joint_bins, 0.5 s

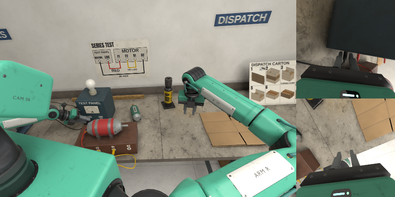R joints 93 56 -82 106 -93 92 -131, 595 -294 220, 17 1 -99, 3 -100 0, 28. L joints 50 77 -69 114 85 -30 52, 570 332 57, 53 -51 -68, 16 -73 67, 22. Torso joints 554. Base. Camera -12 -292 720, 78 26 -57, 28 -96 -6

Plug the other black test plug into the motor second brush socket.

128 128 128 128 128 128 128 66 128 133 129 131 133 128 125 77 128 128 128 128
